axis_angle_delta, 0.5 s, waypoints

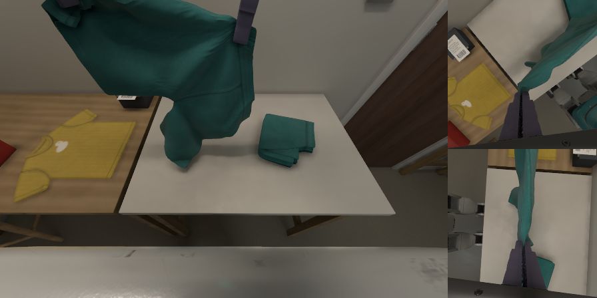R 463 -30 1188, 2 17 -98, 100 -9 0, 3. L 452 232 1238, 0 0 -100, -50 -87 0, 3. Base. Head 0 54. Camera 143 0 1291, 58 0 -81, 0 -100 0

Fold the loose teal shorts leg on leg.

right position: 0.0 -0.1 0.1; rotation: 0.33 0.01 0.95 0.1; gripper: 0.0
left position: -0.1 0.1 0.0; rotation: 0.10 -0.05 0.99 0.4; gripper: 0.0
base: 0.0 0.0 0.0
head: 0.1 0.0
